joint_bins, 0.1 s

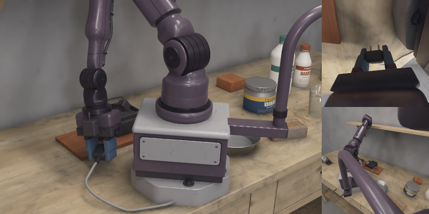R joints -48 46 34 145 -72 17 -15, -5 190 55, -17 -14 -98, -27 -95 18, 36. Camera -1064 -54 659, 91 9 -41, 11 -99 3

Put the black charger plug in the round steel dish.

152 122 140 129 144 135 112 69
